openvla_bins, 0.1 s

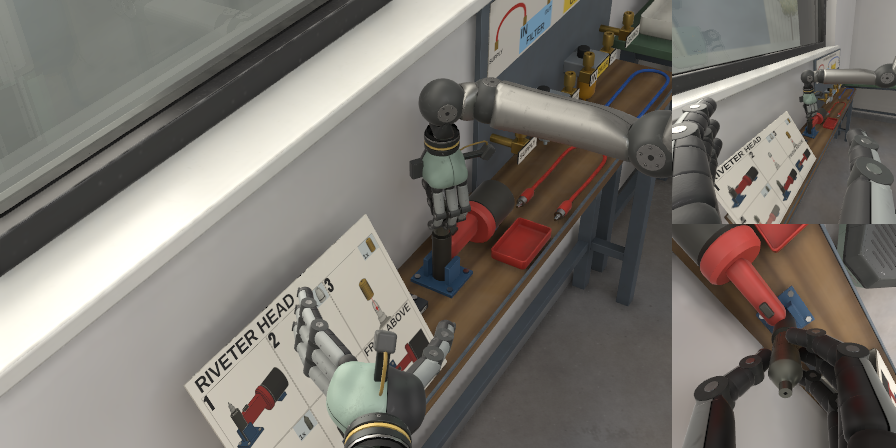R 188 -17 1561, 7 77 63, 36 57 -74, 23, tips 0 -20 145, 23 11 144, 0 21 147, -23 10 145. L 39 104 897, 1 -57 82, 99 12 7, 126, tips 0 76 145, 23 -74 147, 0 -74 147, -23 -74 147. Base. Camera 1127, -8 -78 -62

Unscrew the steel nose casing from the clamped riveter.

128 128 128 124 95 101 17 128 128 128 128 128 128 128 129 128 128 128 128 128 128 128 128 128 128 255 128 128 128 128 128 128 128 128 128 128 128 128 128 128 128
